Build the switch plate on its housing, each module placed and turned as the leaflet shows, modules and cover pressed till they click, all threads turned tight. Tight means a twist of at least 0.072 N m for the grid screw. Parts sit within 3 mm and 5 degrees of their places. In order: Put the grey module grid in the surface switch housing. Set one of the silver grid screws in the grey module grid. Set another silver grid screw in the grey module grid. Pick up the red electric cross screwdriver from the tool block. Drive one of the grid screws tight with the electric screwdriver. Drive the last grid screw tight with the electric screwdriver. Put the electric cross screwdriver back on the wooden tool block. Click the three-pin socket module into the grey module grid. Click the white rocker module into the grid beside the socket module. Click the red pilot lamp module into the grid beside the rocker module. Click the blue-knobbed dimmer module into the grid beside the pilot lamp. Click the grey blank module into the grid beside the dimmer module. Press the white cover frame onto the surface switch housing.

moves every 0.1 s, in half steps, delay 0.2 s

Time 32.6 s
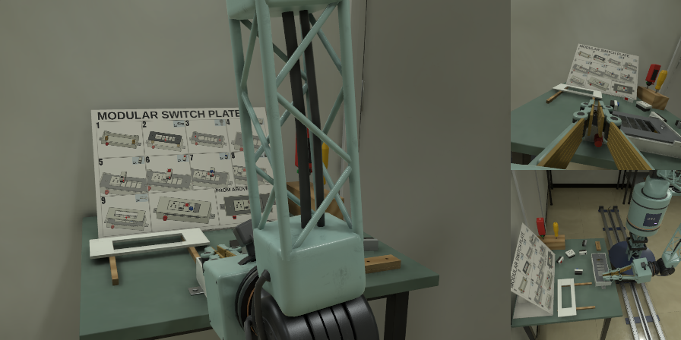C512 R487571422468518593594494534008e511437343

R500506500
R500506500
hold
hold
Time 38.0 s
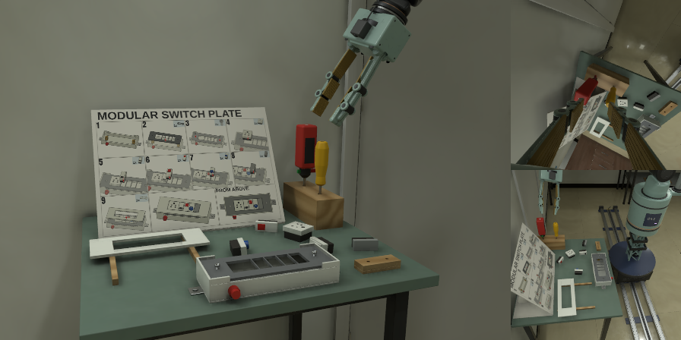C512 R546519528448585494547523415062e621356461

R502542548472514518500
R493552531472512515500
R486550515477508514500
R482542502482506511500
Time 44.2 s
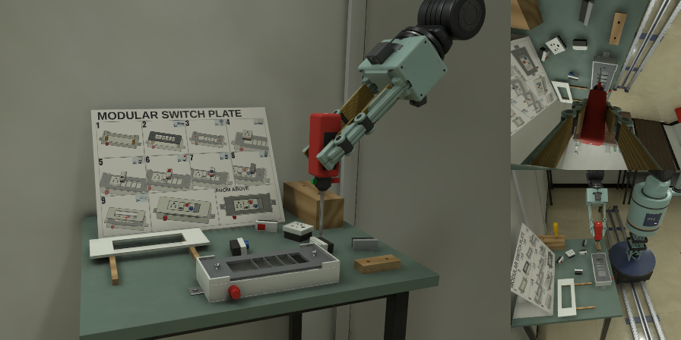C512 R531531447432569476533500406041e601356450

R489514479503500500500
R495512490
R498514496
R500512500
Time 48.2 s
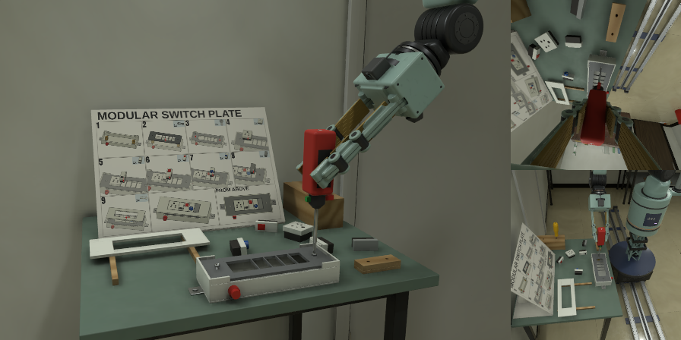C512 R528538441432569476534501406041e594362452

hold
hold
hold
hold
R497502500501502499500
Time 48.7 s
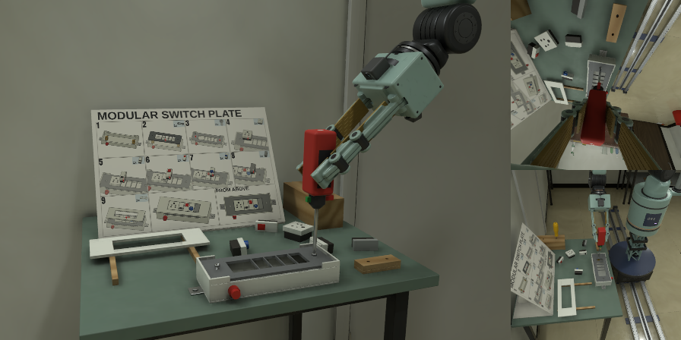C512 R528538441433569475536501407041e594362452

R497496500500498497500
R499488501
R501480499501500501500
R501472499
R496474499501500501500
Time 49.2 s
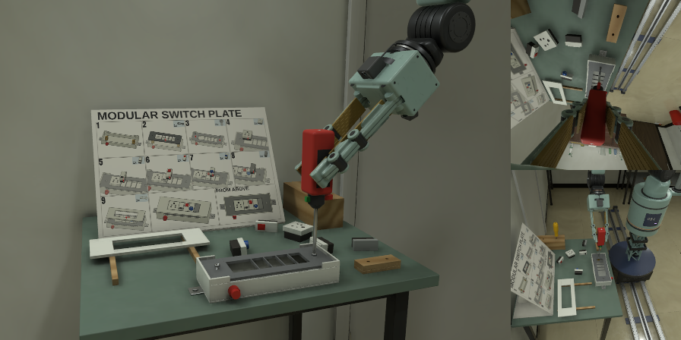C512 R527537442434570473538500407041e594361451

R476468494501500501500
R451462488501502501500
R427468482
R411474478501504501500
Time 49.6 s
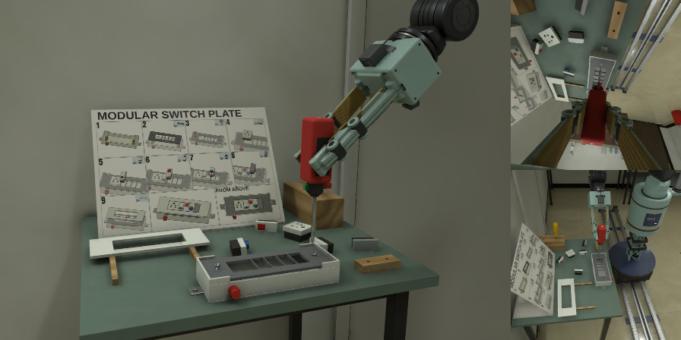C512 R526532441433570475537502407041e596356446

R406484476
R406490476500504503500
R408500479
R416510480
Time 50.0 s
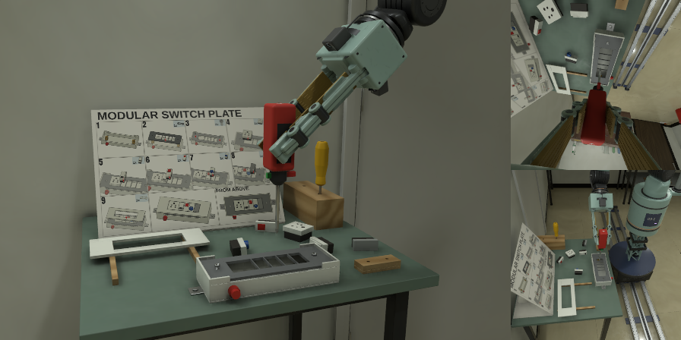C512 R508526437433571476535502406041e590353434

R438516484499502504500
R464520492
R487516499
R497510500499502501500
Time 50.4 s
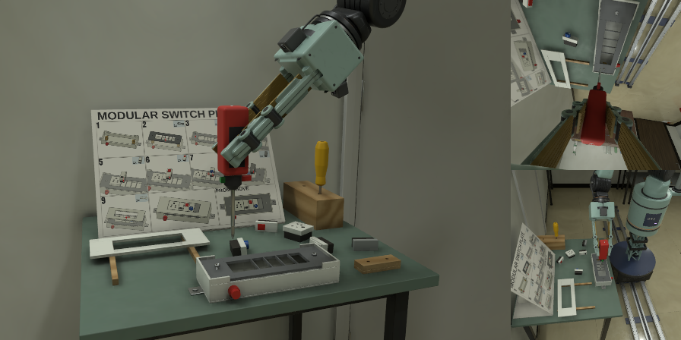C512 R491528432433571476534501406041e580357429

hold
hold
hold
R494506486500498497500
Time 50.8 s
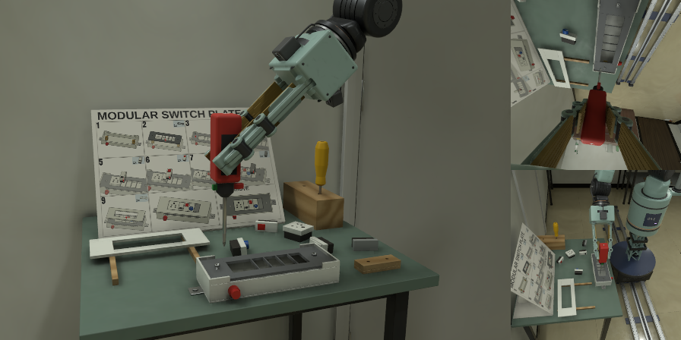C512 R489531432432569477533501406041e577360430

R486514474
R483518471
R488516481501502501500
R495514490
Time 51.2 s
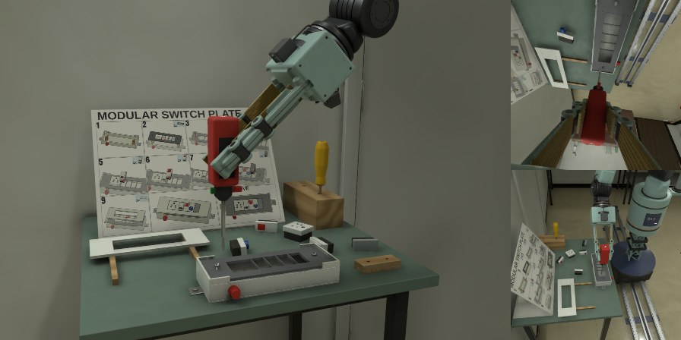C512 R487532429433570476534500406041e575361429

R500514497
R501510501
R501510501
R500508500
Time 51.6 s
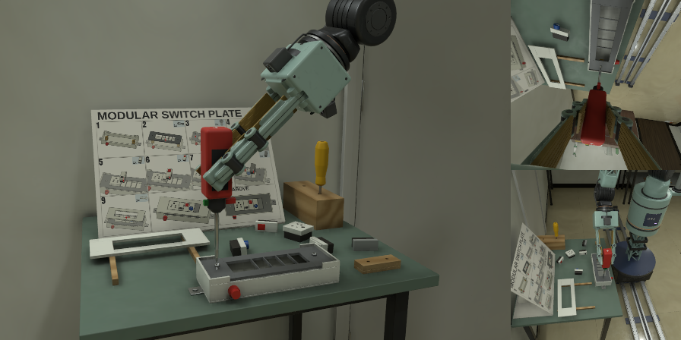C512 R486536426433570477533501406041e571363428

hold
hold
hold
hold
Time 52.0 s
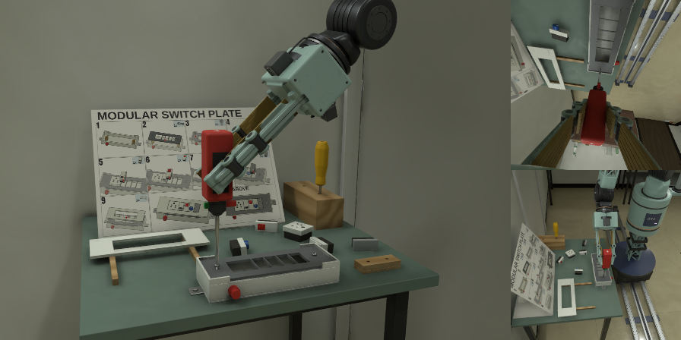C512 R486537426432570477533501406041e571364429

hold
R500506500
hold
hold
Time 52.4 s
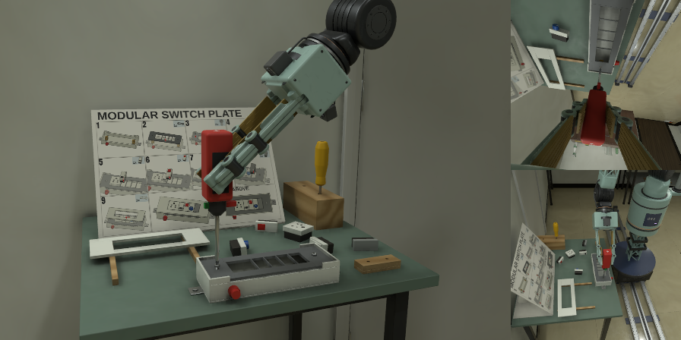C512 R486537426433570477533501406041e571364429

hold
hold
hold
R500506500
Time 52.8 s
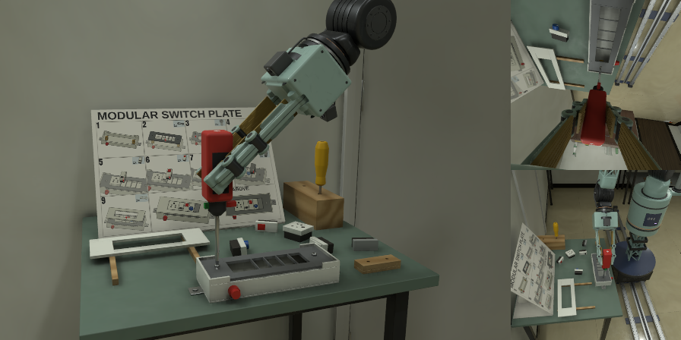C512 R486537426433570477533501406041e570364429

R500508500
hold
hold
R499510501
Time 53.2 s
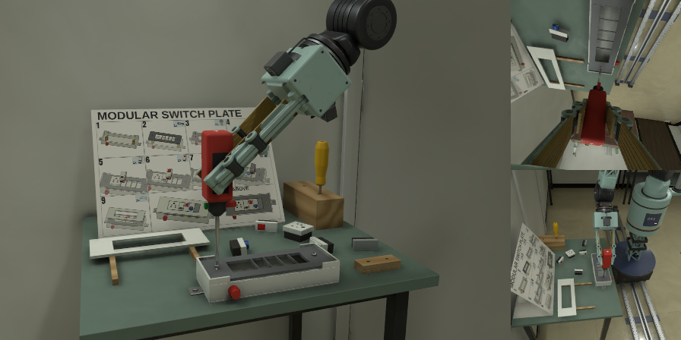C512 R486537426432570477533501406041e570364429

hold
hold
hold
R500510500
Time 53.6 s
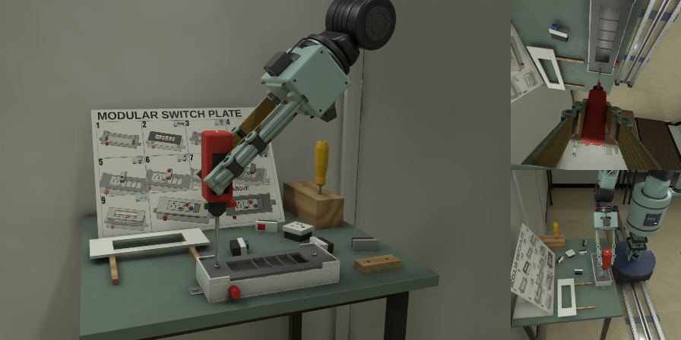C512 R486537427433570476534500406041e570364429

hold
R500510500
hold
hold
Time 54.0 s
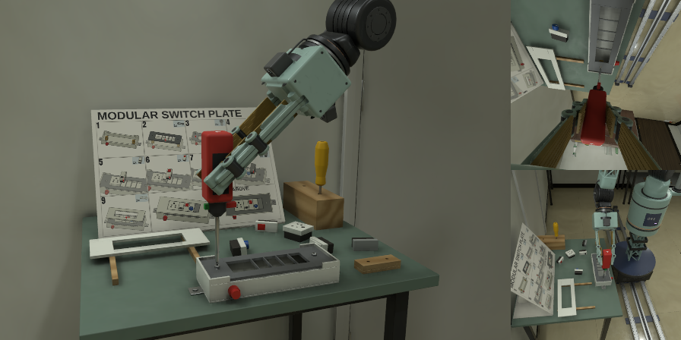C512 R486537427432570476533500406041e570364429

hold
R500510500
hold
hold
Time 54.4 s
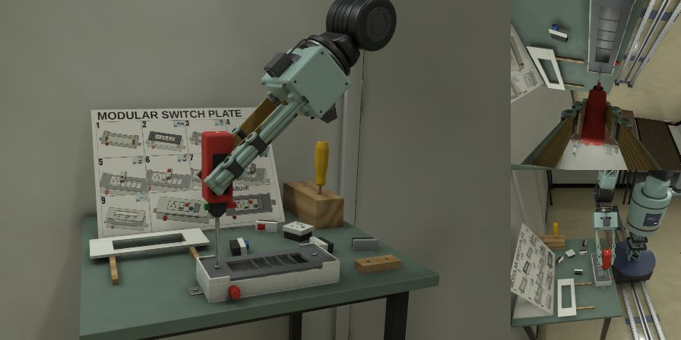C512 R486537427432570476534501406041e570365429

R499512501
hold
R500510500
R499510499501500499500
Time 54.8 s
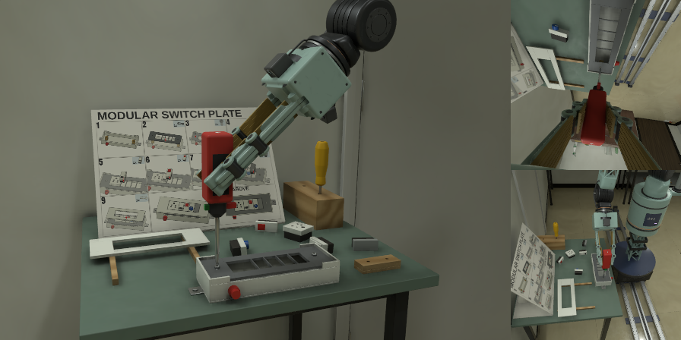C512 R486537427432570476534501406041e570365429

hold
hold
hold
hold
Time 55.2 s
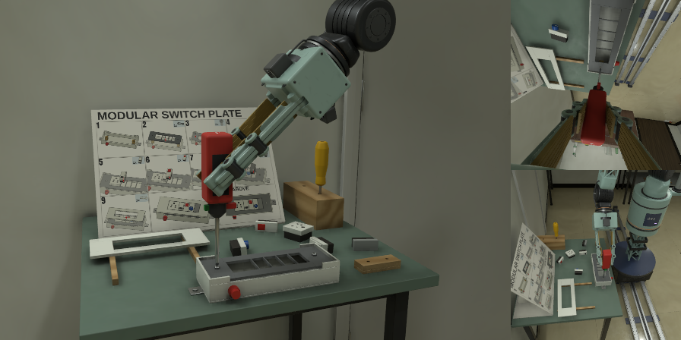C512 R486538427433570476534500406041e570365429

hold
hold
hold
hold
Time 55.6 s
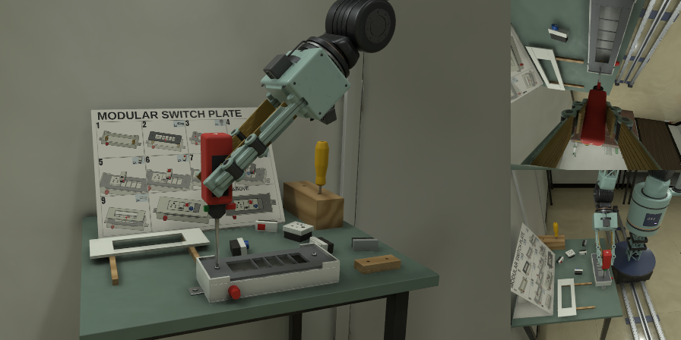C512 R486538427433570476534500406041e570365429

hold
R500508500
hold
R500510500
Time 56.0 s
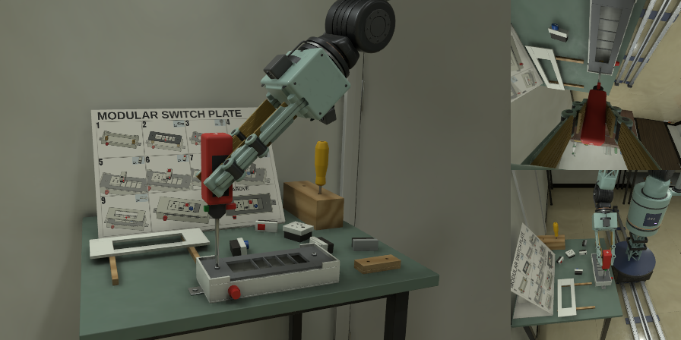C512 R486538426433570476534501406041e570365430

hold
hold
hold
R500502500500500500500
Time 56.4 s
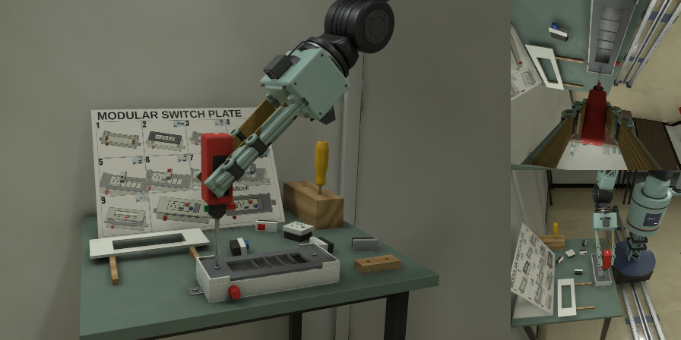C512 R486538426433570475536501407041e570365430

R500496500500496500500
R500488500
R500480500
R503472503
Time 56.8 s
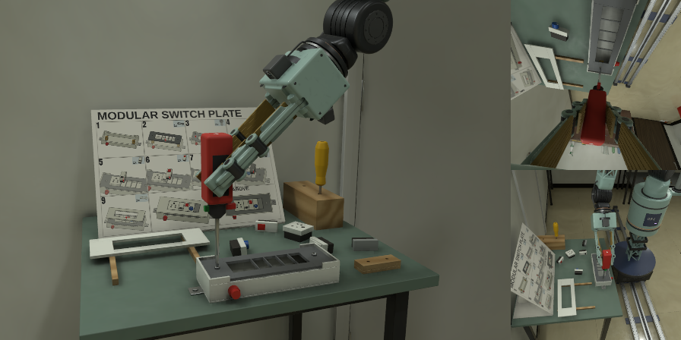C512 R486538427434570473537500407041e570365431

R506472508501500501500
R514468529
R522464553
R532466578500500500500
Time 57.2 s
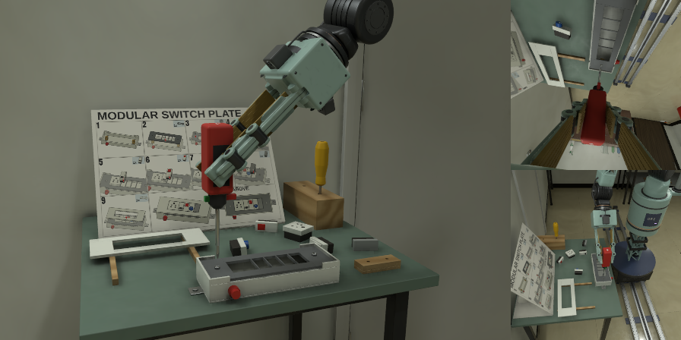C512 R486533427433570474537501407041e573362429

R537468590
R541470597500502500500
R543472599
R540476599503504500500
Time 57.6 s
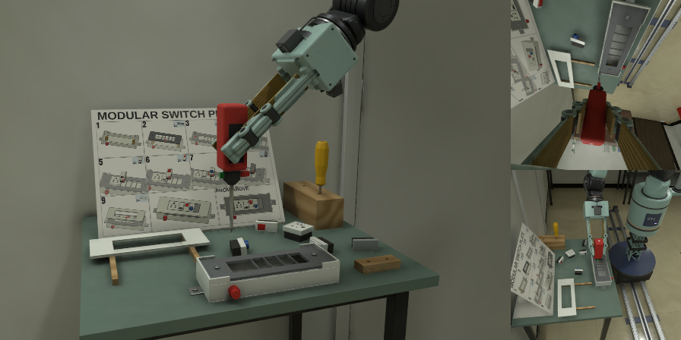C512 R492526442433570475537502407041e583358435

R541478600
R540478599
R541478600500504500500
R541482600
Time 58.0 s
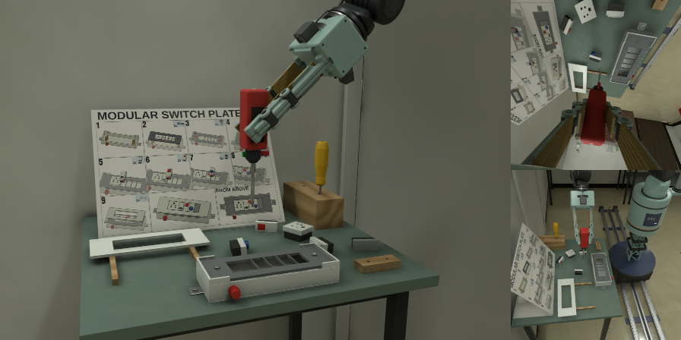C512 R501521462433570476536502407041e594356444

R541484600
R541486600501502501500
R543488599
R543490599
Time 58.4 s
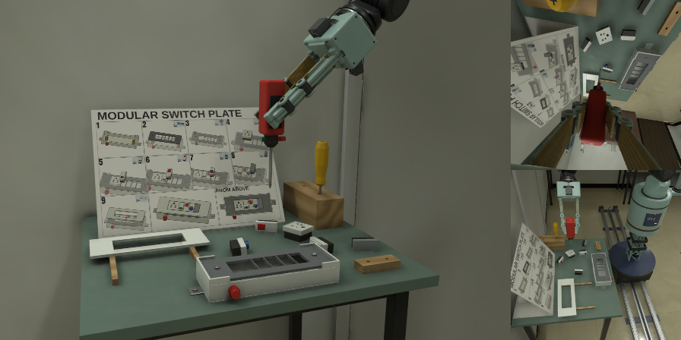C512 R510517483432570476535502406041e604358454

R541490600504502501500
R541494600
R541498600
R540504602
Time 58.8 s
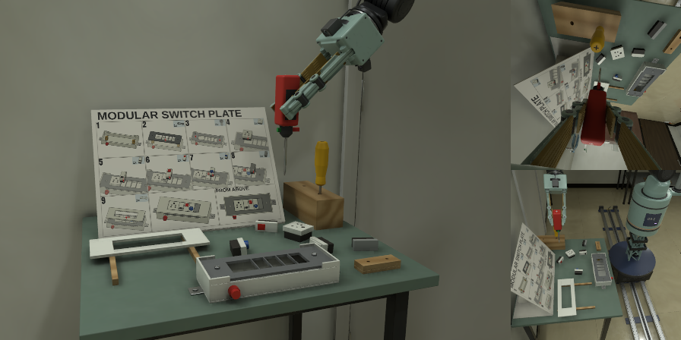C512 R519515504432570476535502406041e611361463

R541510597501504501500
R536526588
R532538572500502500500
R516544545499502499500
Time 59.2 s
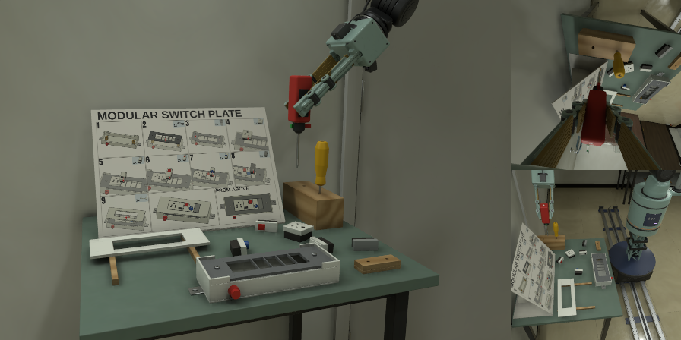C512 R528516525432570477535502406041e618368474

R506540517499502499500
R500528503
R501514499501502499500
R501504499
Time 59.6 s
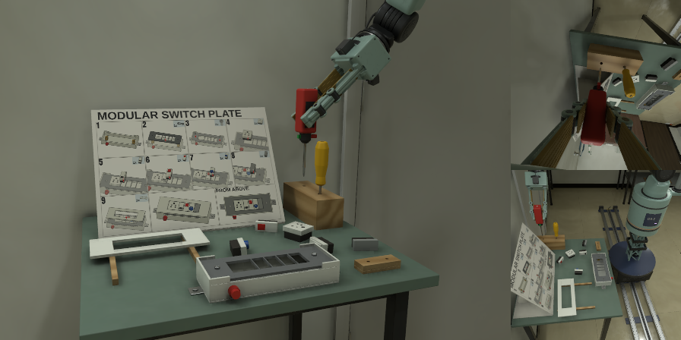C512 R532524536432569476534500406041e619377484

hold
hold
hold
R500508500
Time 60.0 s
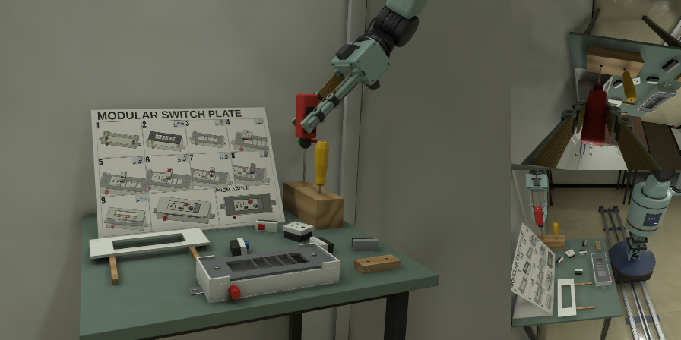C512 R532527536433570477533501406041e619378484

R501518499
R501530499
R501540499
R500554500
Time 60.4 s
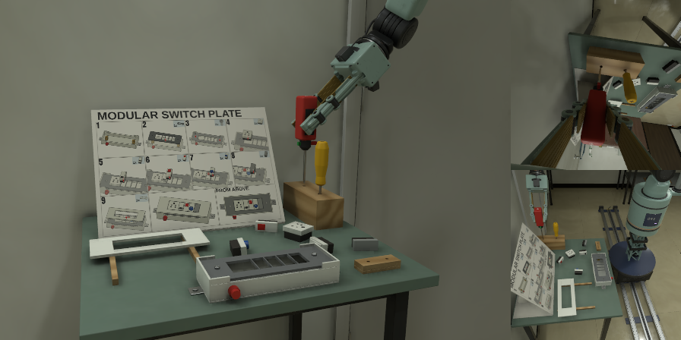C512 R532528536433570476534501406041e618379485

R500562500
R501554501
R500540500
R500518500
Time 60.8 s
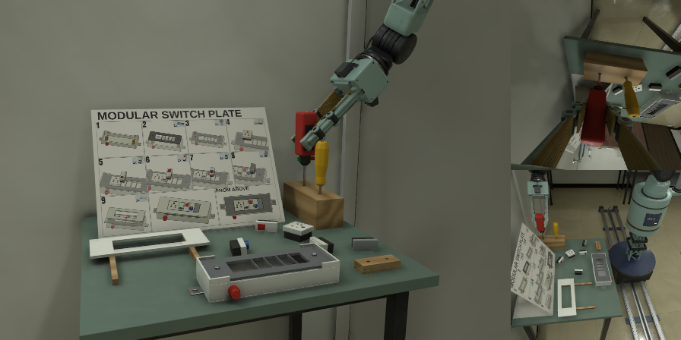C512 R532539536433570476534500406041e616386490

hold
hold
hold
R500500500500500500520
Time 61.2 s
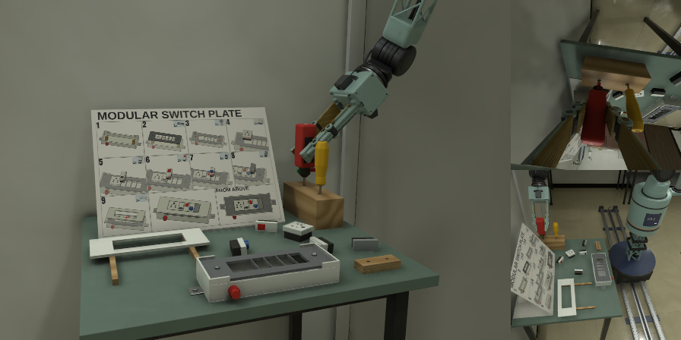C512 R532545536433570476534500406041e615389492

hold
hold
hold
hold
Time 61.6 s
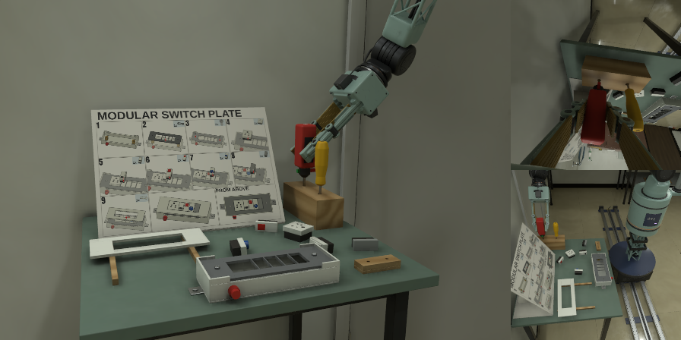C512 R532545536433570476534500406050e615389492

hold
R507494504
R514486505501502501500
R523476507
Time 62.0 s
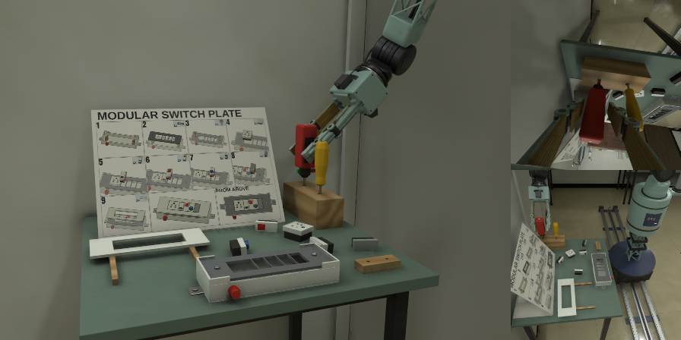C512 R532545535433570476534501406061e615389492

R529470510501504501500
R535464513503506500500
R537456513504504498506
R534446510515500492500
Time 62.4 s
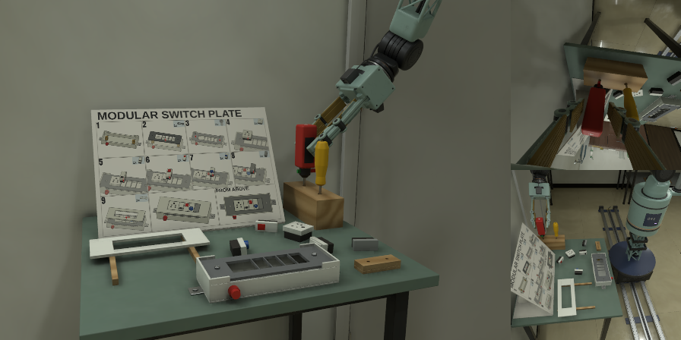C512 R537540537432570479532502405061e619385491

R529436504526498489500
R519424488535498486500
R512426475535500483500
R496438451536498481500
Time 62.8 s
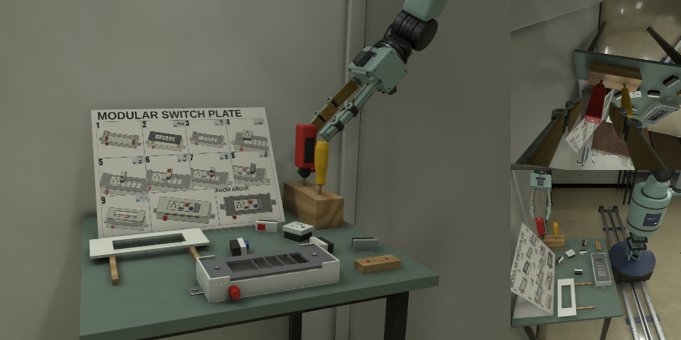C512 R544529539433573487530511405067e625373483

R483454427535496480500
R468482411533496476500
R460506407530498473500
R458526410526496472500
